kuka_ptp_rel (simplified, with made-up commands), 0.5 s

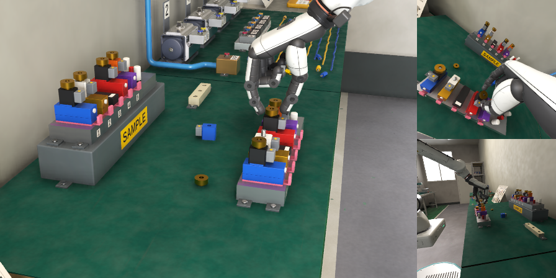R joints -16 -16 133 -27 32 22, 503 118 120, 0 1 -100, 100 2 0, 13, tips 14 43 176, 29 91 178, 9 63 98, -14 59 88, -31 57 80. Torso joints 396. Base. Camera 350 1157 517, 24 -88 -41, -96 -27 2

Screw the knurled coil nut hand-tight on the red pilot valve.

GRIP(0.0)
SET_thumb({thumb_x 7.3, thumb_y 17.9, thumb_z -1.9})
SET_index({index_x -3.3, index_y -19.3, index_z -3.7})
